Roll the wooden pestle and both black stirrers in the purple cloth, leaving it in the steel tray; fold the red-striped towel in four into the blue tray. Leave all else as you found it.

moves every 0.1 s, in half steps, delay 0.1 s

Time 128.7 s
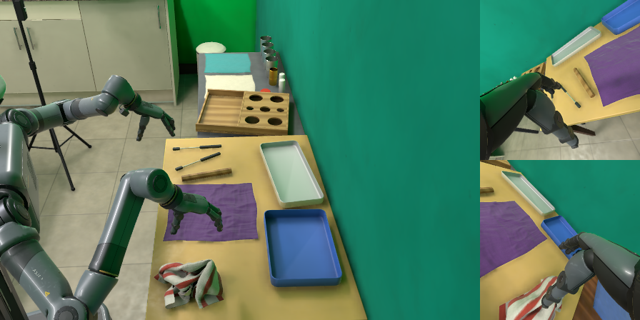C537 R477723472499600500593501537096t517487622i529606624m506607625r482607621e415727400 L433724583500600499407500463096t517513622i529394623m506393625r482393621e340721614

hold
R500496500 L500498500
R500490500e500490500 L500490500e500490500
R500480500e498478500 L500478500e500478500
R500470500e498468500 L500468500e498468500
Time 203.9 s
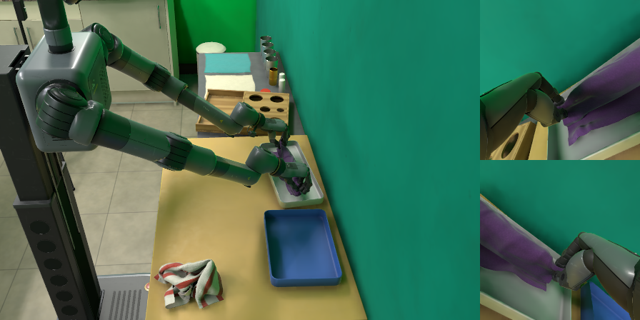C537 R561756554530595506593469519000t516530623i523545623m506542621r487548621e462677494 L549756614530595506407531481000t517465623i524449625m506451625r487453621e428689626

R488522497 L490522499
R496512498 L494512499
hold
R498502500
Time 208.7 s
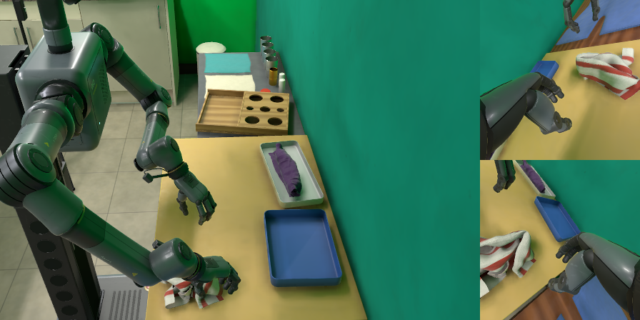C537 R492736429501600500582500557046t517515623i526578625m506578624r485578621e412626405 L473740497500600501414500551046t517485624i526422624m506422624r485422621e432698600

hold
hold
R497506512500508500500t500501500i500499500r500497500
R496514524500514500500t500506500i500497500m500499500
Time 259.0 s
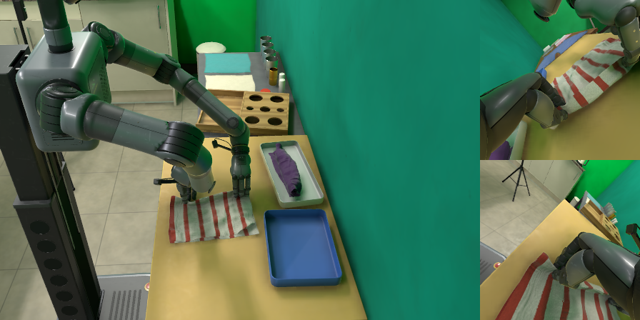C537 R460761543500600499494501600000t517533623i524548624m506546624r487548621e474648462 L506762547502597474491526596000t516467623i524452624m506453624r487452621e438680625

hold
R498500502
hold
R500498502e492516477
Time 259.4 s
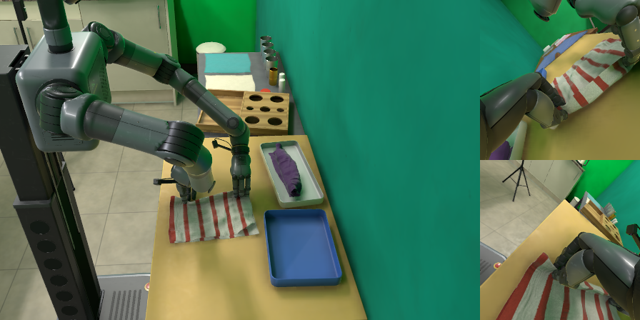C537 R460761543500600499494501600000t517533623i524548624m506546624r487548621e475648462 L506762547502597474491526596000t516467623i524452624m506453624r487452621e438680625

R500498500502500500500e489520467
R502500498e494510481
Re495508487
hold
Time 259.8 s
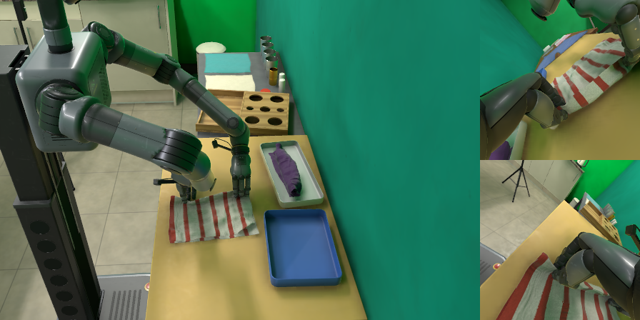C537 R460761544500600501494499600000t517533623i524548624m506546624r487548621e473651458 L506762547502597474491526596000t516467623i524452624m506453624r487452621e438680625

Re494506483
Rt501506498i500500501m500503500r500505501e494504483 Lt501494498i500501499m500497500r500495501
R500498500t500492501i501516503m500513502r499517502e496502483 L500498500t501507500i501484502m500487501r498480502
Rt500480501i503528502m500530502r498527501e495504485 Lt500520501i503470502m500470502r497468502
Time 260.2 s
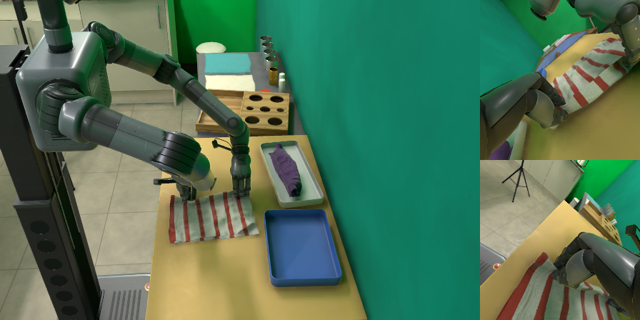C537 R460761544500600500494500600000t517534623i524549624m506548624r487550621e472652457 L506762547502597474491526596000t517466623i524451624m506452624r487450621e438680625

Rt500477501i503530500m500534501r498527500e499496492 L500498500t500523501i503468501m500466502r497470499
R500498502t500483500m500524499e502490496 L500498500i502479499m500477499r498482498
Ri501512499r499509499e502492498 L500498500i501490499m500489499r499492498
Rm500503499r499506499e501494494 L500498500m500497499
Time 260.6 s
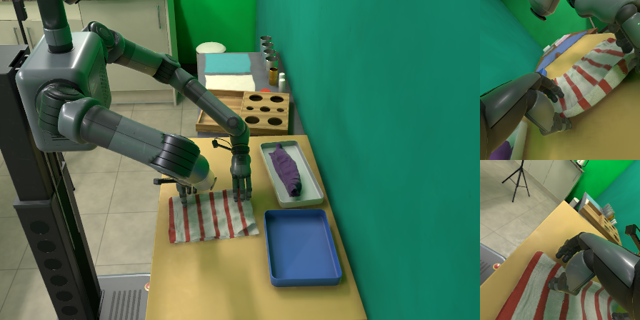C537 R460760544500600500494500600051t517513624i526579625m506581625r485579622e472653456 L506761547502597474491526596052t517488623i527420625m506419625r484418621e438680625

R498498500e501494494 L500498500
R498488504e504484498 L500490502
R499476510e508472503 L499478508
R499464506500504500500 L496468516500498500500
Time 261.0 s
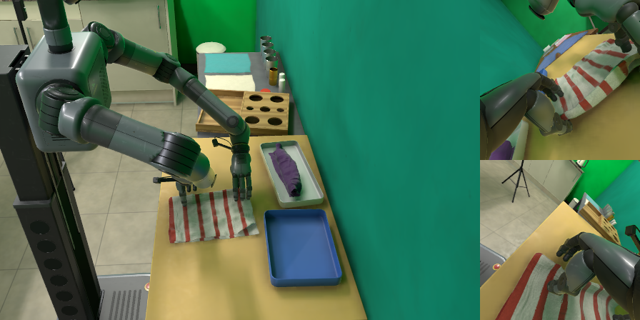C537 R460758544500600501494499600056t517511623i527583625m506583625r484583621e472652456 L506760548502597474491526596056t517489623i527418625m506417625r484417621e438679626

R501458494500514500500 L496460520500496500500
R502462460500530500500 L498464516508484503500e497460536
R506470414500548500500 L499472508516466506500e504444537
R515478389498558498500 L496480504517458508500e505442533
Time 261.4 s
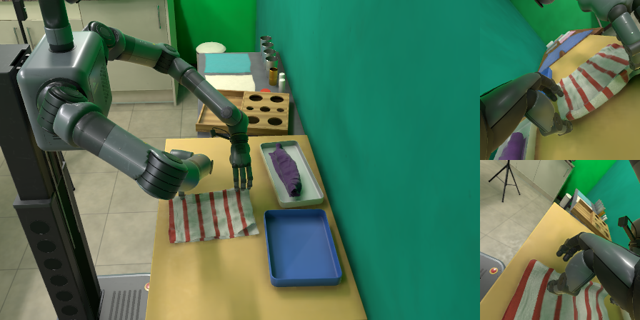C537 R459750542499600502508499600056t517511623i527583625m506583625r484584621e465657443 L506752553503598479481521596056t517489623i527418625m506417625r484417621e437673632

R521482386496560498500 L494482503517458508500e494470523
R527484388496564498500 L493484509517458510500e478504518
R536488401496568498500e277594479 L489484509515454509500e465530511
R546492414496572500500e290602536 L485486505515446507500
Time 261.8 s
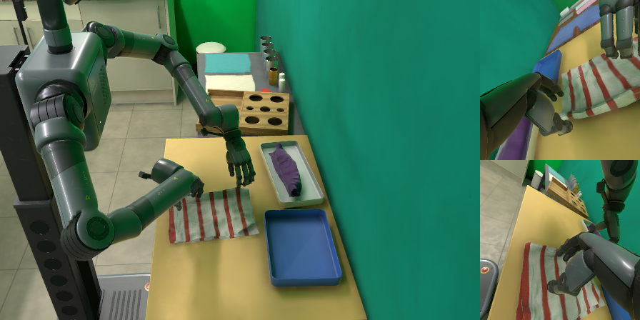C537 R464746523500600502545498589056t517511623i527583625m506583625r484583621e426680420 L505748554501600493450507586056t517489623i527418625m506417625r484417621e436667638

R557496431498572500500e326604592 L468490495512442505500
R565498450500568498500e371596632 L449496489506438501500
R566500462500564498500e411578652 L439500486502436500500
R559500474498556500500e446556645 L439502486500438500500
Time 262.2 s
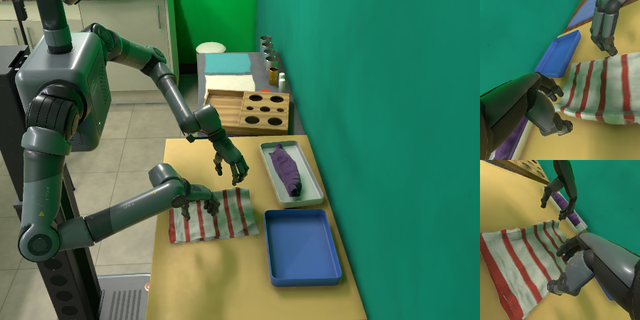C537 R477745508501600502585498553056t517511623i527583625m506583625r484583621e389701436 L496746552500600500417500556056t517489623i527418625m506417625r484417621e424679638

R544498484498540498500e473532612 L443502484500444500500
R529498491500524498500e492516562 L449502485502452500500
R516498498500512498500e499506526 L463502486502464500500
L477502492502478500500
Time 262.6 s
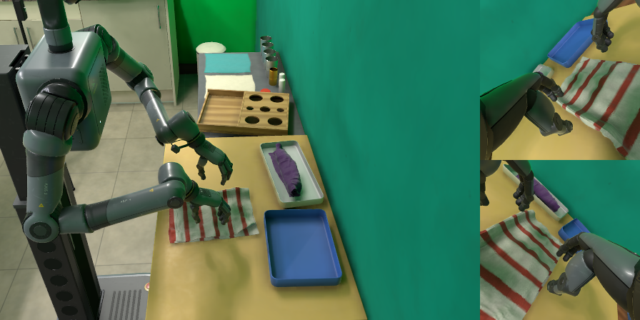C537 R486745503501600502595499530056t517511623i527583625m506583625r484584621e382709459 L484746549500600499402501520056t517489623i527418625m506417625r484417621e411692633

L488502497500490500500
hold
L500500502500500502500
L500500500
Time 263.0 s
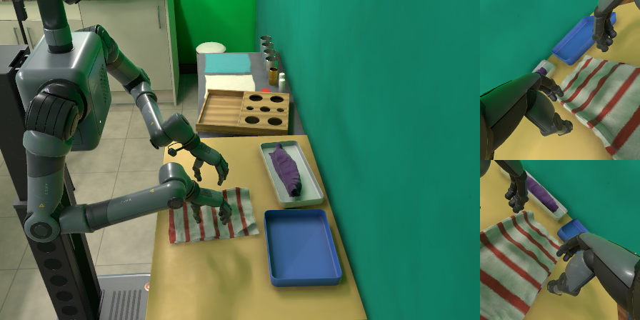C537 R486745504501600502595498530056t517511623i527583625m506583625r484583621e382709460 L482746548501600499401501513056t517489623i527418625m506417625r484417621e409695630

hold
hold
hold
R503508508496502500500 L503508492500498500500
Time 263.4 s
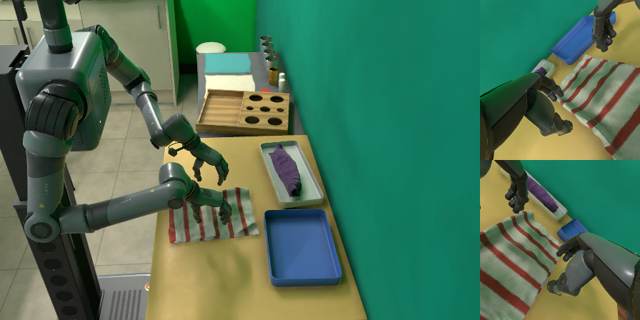C537 R486745504501600503595498530056t517511623i527583625m506583625r484583621e382709460 L482746548500600499401500513056t517489623i527418625m506417625r484417621e409695630

R511520515494498501500e520512498 L508518483502494500500e506514476
R520536524494494501500e533502491 L515532469502490500500e512518457
R525548529494494501500e539498492 L520544462500486500500e515522447
R514556519494496501500e527502493 L513552473500490500500e508520461
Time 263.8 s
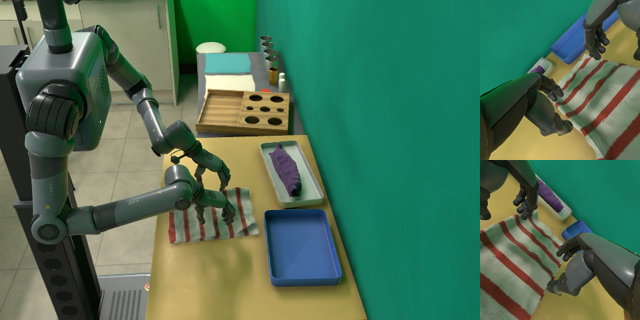C537 R489750508500600501594500534056t517511623i527583625m506583625r484583621e386710459 L484751543500600500400500508056t517489623i527418625m506417625r484417621e411699625

R505552509e511500495 L505550488e500512478
R500542504e500498496 L498544498e497506490
R498534502 L498534502
R498528502e498500498 L500528502
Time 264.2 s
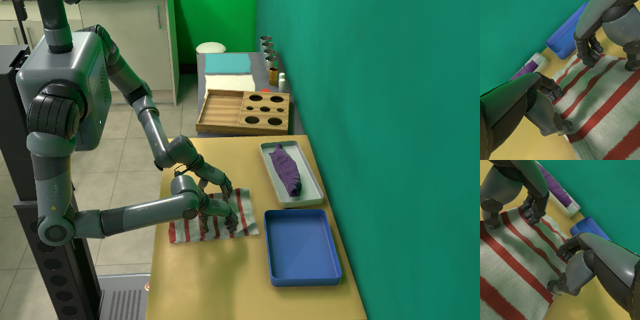C537 R490761509499600500593501537056t517511623i527583625m506583625r484584621e390711458 L485761541500600500400500505056t517489623i527418625m506417625r484417621e412702619

R500522500e500498500 L500524500
R498518500 L500516500
Le498504498
Rm500501501 Lm500499500e500508500
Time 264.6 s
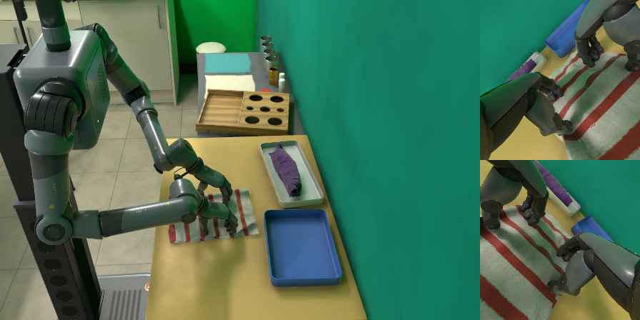C537 R490763509501600501593499536055t517511623i527583625m506582624r484583621e390709458 L485764541502600500400502505055t516489623i527418625m506418624r484417621e411701618

Li500499499e502512502
Ri500501500m500502501 Li500498499e502512502
Lt501500501e502510502
Lm500498501e502510502
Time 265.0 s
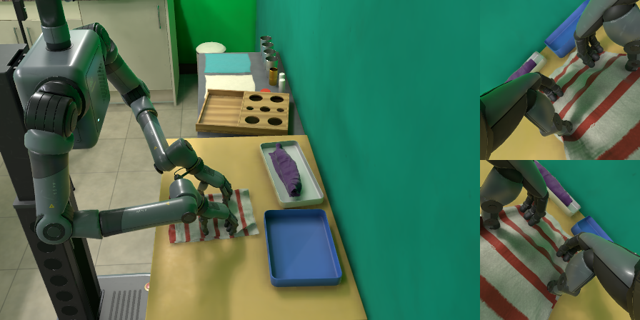C537 R490763509501600501593498536055t517510623i527582625m506582624r484584621e390709458 L485764541501600500400501505056t516489623i527417624m506418624r484417621e411701617

Rt500500501m500503501 Le502510504
Li500499501e502510504
Rt500501501i500500499m500501501 Li500500501m500499501e500510504
Rt500504500i500495500m500496500r500495500 Lt501496500i499505501m500504501r500505500e500510504
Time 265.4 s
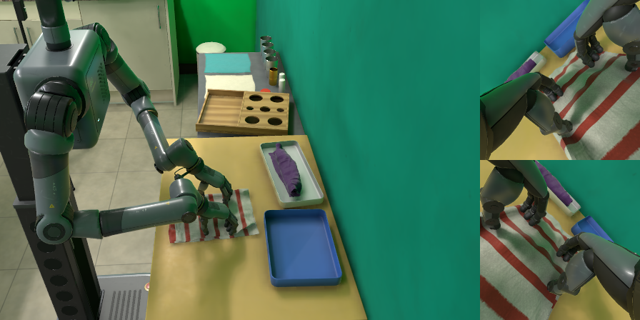C537 R490763509501600501593499536055t517511624i527583625m506582624r484583621e390709458 L485764541501600500400501505056t516489624i527417624m506417624r484417621e411701617

R500516500m500495500 L502514502m500505500e502510502
Ri499495500r500495500 Lm500505500r500505500e502510502
Ri500495500m500496500r500495500 Li500505500m500505500r500505500e502510502
Rt501504500m500495500r500495500 L498514502t501495500i500505500m500505500r500505500e502510502
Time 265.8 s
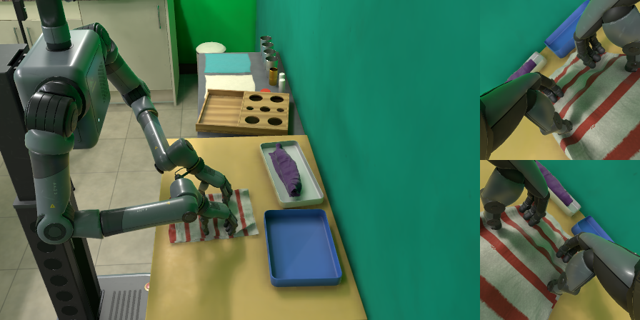C537 R491763510501600501593499536052t516511624i527579624m506579624r485579621e390709458 L486764540501600500400501505052t516489624i527419625m506421624r485421621e411701617

R500514498t501505499i500495500r500495500 Lm500505500r500505500e502510502
Rm500496500r500495500 Li500505500m500505500r500505500
Rt501505500i500495500m500496500r500495500 Lt501495500i499506500m500505500r500505500
Rt500505500m500496500r500495500 Lt501495500m500505500r500505500
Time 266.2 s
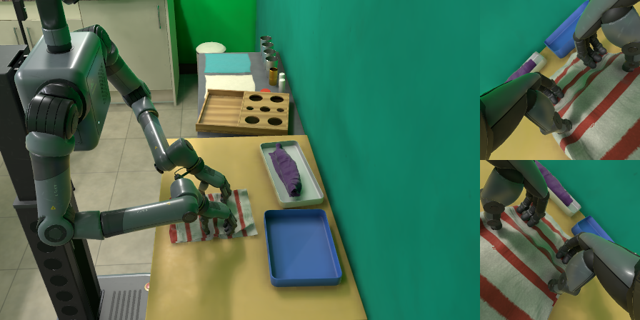C537 R491763510501600501593499536045t517514623i526577624m506574624r485572621e390711458 L486764540501600500400501505046t516487624i526422625m506426625r485428621e412702618

Rt500505500i500496500m500496500r500495500 Lt501495500i499506500m500505500r500505500
Ri500496500m500496500r500495500 Lt500494500i499507500m500505500r500505500
Rt500505500i500496500m500496500r500495500 Lt500494500m500505500r500505500
Rt500505500i500496500m500496500r500495500 Lt500494500i499507499m500505500r500505500
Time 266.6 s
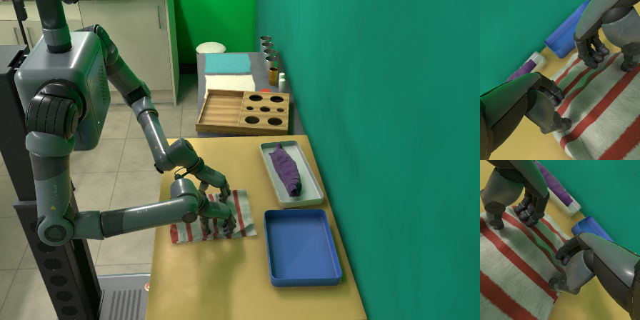C537 R491763510501600501593499536039t517516623i526574624m506570624r486566621e390710458 L486763540501600500400501505039t516484624i526426625m506432625r486434621e411702618

Rt500505500i500496500m500496500r500495500 Lt501494500i499508499m500505500r500505500
Rt500506500i500496500m500496500r500495500 Lt501493500m500505500r500505500
Ri500496500m500496500r500495500 Lt501492500i499506500m500505500r500506500
Rt501506500i500496500m500496500r500495500 Li500505500m500505500r500506500
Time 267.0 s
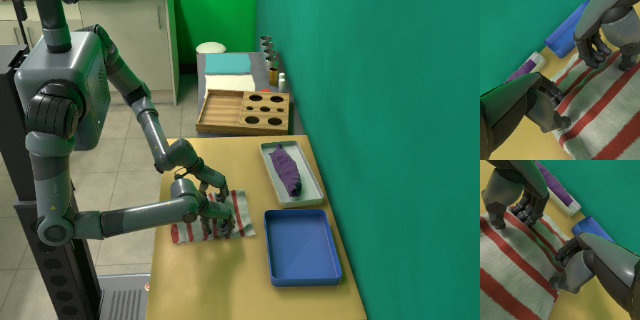C537 R491763510500600501593499536033t516519623i526571624m506566624r486560621e390710458 L486763540501600500400501505029t516481624i525433625m506438625r486440621e412702618

Rt501506500i500496500m500496500r500495500 Lt501491499i499505500m500505500r501506500
Rt501506500i500496500m500496500r500495500 Lt501491500i499506500m500505500r501506500
Rt501507500i500496500m500496500r500494500 Li499506500m500505500r501506500
Rt500507500i500495500m500496500r501494500 Lt500493500i500502500m500505500r501506500
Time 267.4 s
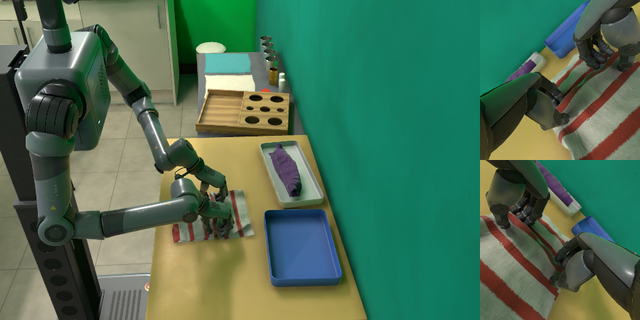C537 R491763510500600501593499537026t516522624i525568625m506562624r487555621e390711458 L486763540501600499400501505017t516473624i525436625m506443625r487447621e412702618

Rt500507500m500495500r501494500 L498514504t500491499m500506499
R500512498t501508500i500495500m500495500 L499512506t500495499i500500499m500506499r500503499
R500510498t501508500i499495500m500495500 Lt501493499i500505499m500502499r500499499e498500500
Rt501502499i499495500m500495500 L500510504t501491497i499508498m500502498
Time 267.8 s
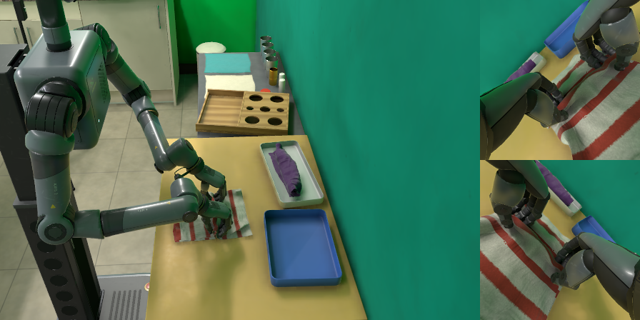C537 R490763510500600501593500537016t516528624i525563625m506557625r487549622e390709458 L486763540501600500400501505009t516468624i525438625m506448625r487452621e412701618

R498508498i499495500m500495500 L498506504t502485496i499509498m500502498
Ri499494500m500495500 Lt502486495i499508497m500504498e500500500
Ri499494500m500495500 Lt501489497e502508502
Ri499494500m500495500 Le504514504
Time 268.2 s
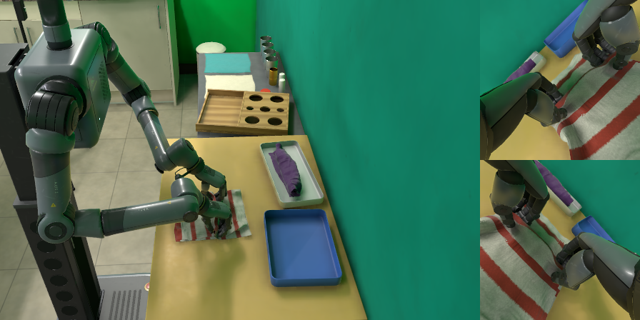C537 R491763510500600501593500537010t517528623i524558625m506552625r487548621e390708458 L486764540500600500400500505001t517463623i524444623m506447624r487450621e411700617

Ri499493499 Le503514506
Ri499493499 Le503512506
Rt500503500i500496499 Le503512506
Rt500508499i500496498m500498499 Le503512506
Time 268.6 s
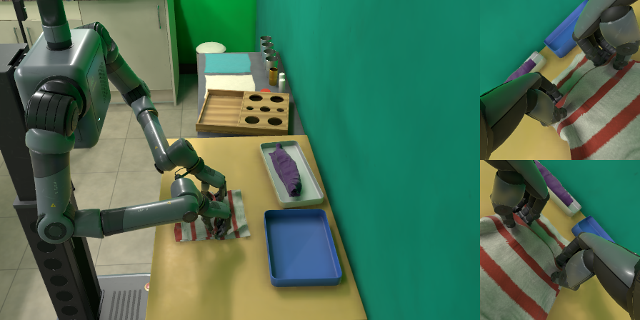C537 R491763510500600501593500537006t517528623i524552625m506548625r487548621e390708458 L486764540500600500400500505001t517463623i524444623m506447624r487450621e411701617

Rt501514497i499494497m500496498 Le503512506
Rt501517496i499493497m500495498 Le503512506
Le503512506
Le503512506
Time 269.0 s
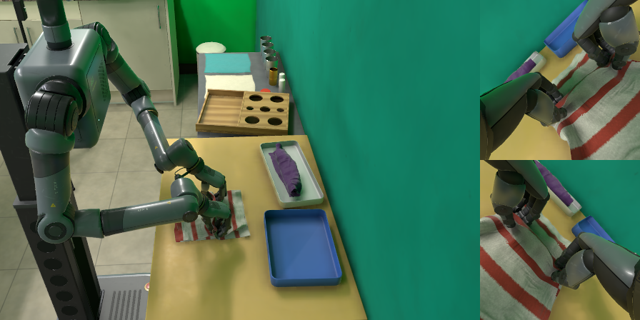C537 R491763510500600501593500537001t517530624i524548624m506548625r487548621e390708458 L486764540500600500400500505001t517462623i524444623m506447624r487450621e411701617

Rt501516496i499494498 Le503514506
R500502496 L502498502e505512507
R502488498 L504484502
R506466501t501516496 L508462503e507498509
R510440501i499492497 L510436501r500501500e513498511
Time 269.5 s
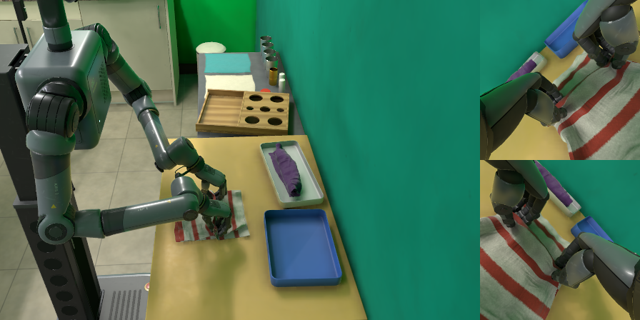C537 R491760510500600501593500537001t517531624i524549624m506549626r487548621e390709458 L486761541500600500400500505001t517462623i524444623m506447625r487450621e412701618

R512424499 L510426497e519500508
R517416492e520504506 L517418488e528490497
R520426478496504496500e516502502 L523426474500502496500
R524430460501504488500e506496484 L528432459499504488500
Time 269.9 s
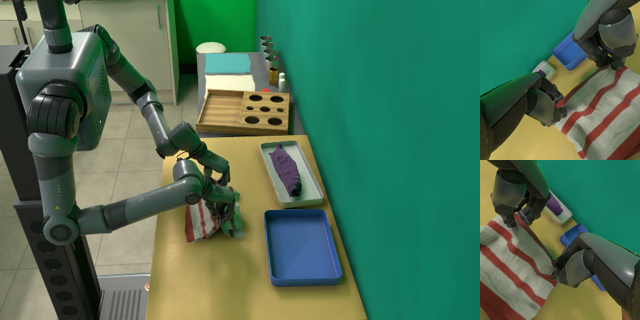C537 R494744508500600500593500536001t517532624i524549624m506549626r487548621e393711459 L489745539501600500400501505001t517462623i524444623m506447625r487450621e416700619

R526438442506504482500e498488458 L532440443498504484500
R527450430508504481500e496480439 L533450431498506480500
R530456422508504481500e495474431 L536458423498506478500i500505499
R532460421506504480500e495470431 L540462421498506480500
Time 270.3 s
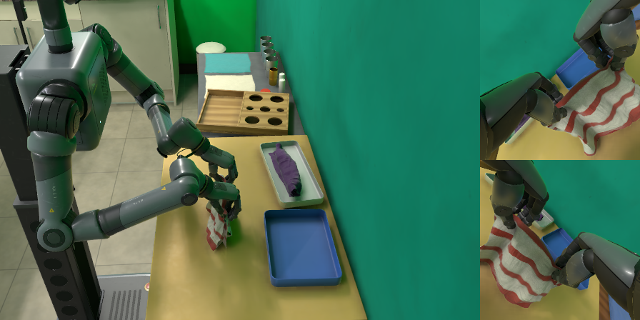C537 R500731495513599503594486532001t517532624i524549624m506549626r487548621e394709451 L497732526514599499401514509001t517462623i524444623m506447625r487451621e424700612

R538462423506504478500e497466431 L545464426496506480500
R545466430508504479500e504464436 L553468435496508478500t501489496i500506498m500505498
R558472441508504481500e521466446 L563472446496506478500
R572480457504502484500e546472458 L578480461498504484500
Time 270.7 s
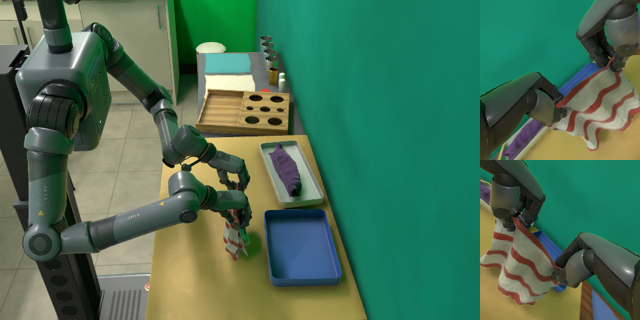C537 R510723479528596508591471528001t517532624i524549624m506549626r487548621e394702437 L508724510529595496405530513000t517463623i524445624m506447625r487451621e433698600

R585488472501502488500e567480470 L591488477499502488500
R593498489501500490500e576484485 L595496495499500490500
R595502499501500492500e581484494 L598500505499500490500
R594504505499500492500e585480498 L597502511499500492500
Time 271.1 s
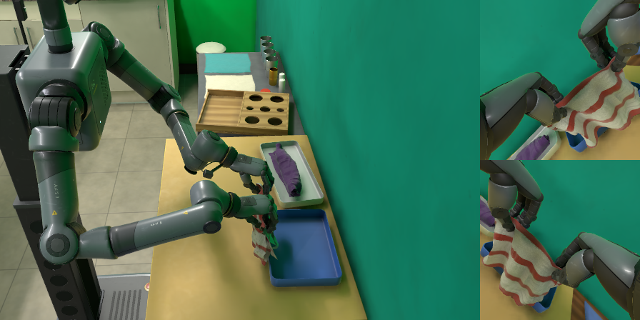C537 R529721474536593509589462527001t517532624i524549624m506549626r487548621e407697430 L527722505538592495409538514000t517462623i524445624m506447625r487451621e442692592

R592504507499500492500e584476502 L595502513499500492500
R594504505501500492500e584468502 L595504513499500492500
R594506505501500492500e584460502 L595506513501500492500
R596506505499500490500e588448505 L597504511501498492500
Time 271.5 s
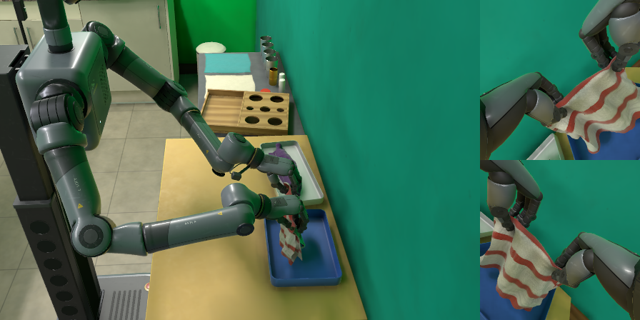C537 R550722475541590510586458527001t517532624i524549624m506549626r487548621e426691430 L548723506543590495411543515000t517462623i524445624m506447625r487451621e448686585

R584510504499500492500e584440504 L587508512499498492500
R564516504499500494500e570442505 L567518511499500494500
R546522502500500496500e562436504 L547526509498500496500e507466432
R530522501500500496500e587358490 L531522509e500472438
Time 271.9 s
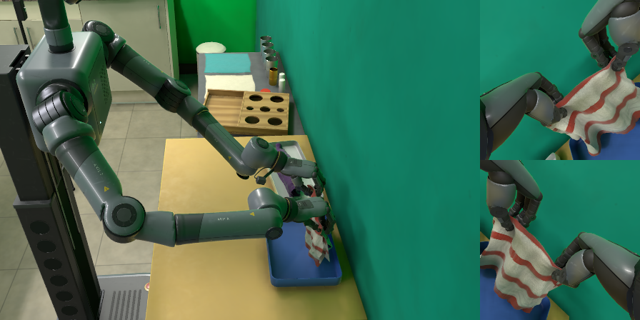C537 R568724477546588510584453527001t517532624i524549624m506549626r487548621e444679431 L566725507547588495413547515000t517462623i524445624m506447625r487451621e453677571

R510520497e557396491 L515514508e496486459
R502522480e525450494 L501514506m500506498e494500479
R495518489e500502498 L496518502e493502485
R492518501e492520501 L494522503e495502489
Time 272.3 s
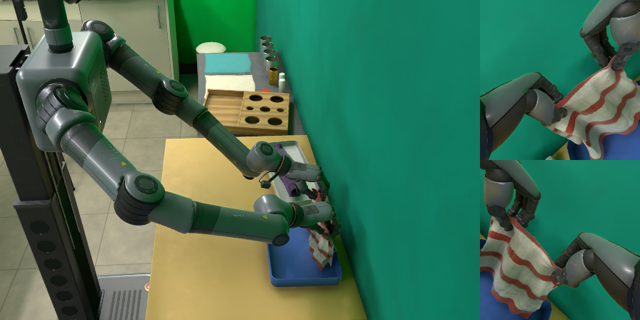C537 R570728476547588511583452528001t517532624i524549625m506549626r487548621e454663431 L568729508548587495414548515000t517462623i524444624m506447625r487451621e452673561

R494516501e492518501 L498518504e497500492
R494516503e492520503 L500512504r500501500e498500496
R494516503e492522503 L498512498500500500500e504494504
R494518501e491522505 L498516500e509490511
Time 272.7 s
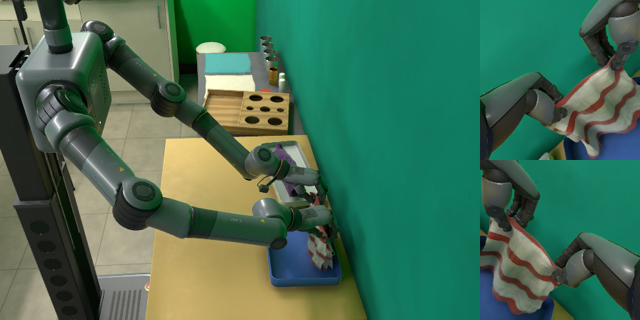C537 R570731476547588510583452527001t517532624i524549624m506549626r487548621e453667431 L567731507549587495414549515000t517462623i524444624m506447625r487451621e451673559

R490522501500500504500e493516505 L497524512502498502500e514482517
R478536502499500510500e498498500 L485538513501498508500e520476520
R464548499499500514500e503484494 L469550507501498514500e516480520
R456552494498500516500e503478490 L460554502500498518500e510492521
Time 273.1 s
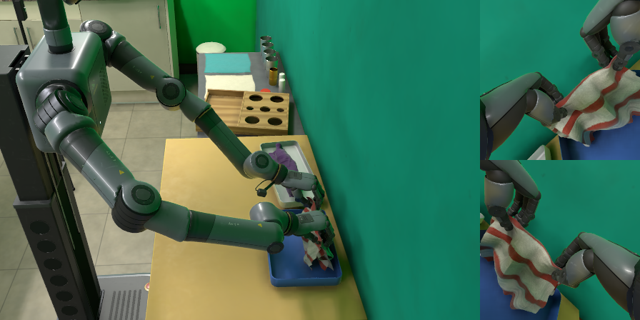C537 R566738476543590510586456527001t517532624i524549625m506549626r487548621e452670432 L565738508545589495412546515000t517462623i524444624m506447625r487451621e454671563

R455552492498502516500e501480488 L456552498498500516500e506506525
R453552491496502516500e501484488 L456550498498500516500e500516522
R450552495496502518500e501486492 L456552500500500516500e498516518
R452550495496504518500e501490494 L456552500500500516500e499514514
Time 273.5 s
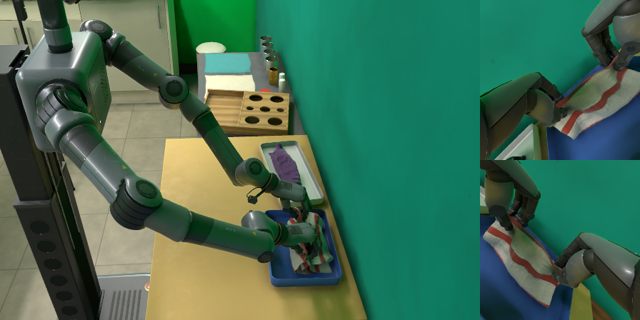C537 R556749475532594510590467528001t517532624i524549625m506549626r487548621e453666430 L555749507534594494407534514000t517462623i524444624m506447625r487451621e455672566

R456548494496504516500e498494496 L458548500498500516500e497514510
R462540494495502512500 L468540499499500512500e494512503
R469536489495502512500 L476528500499502508500e498508502
R484518494 Le500504504
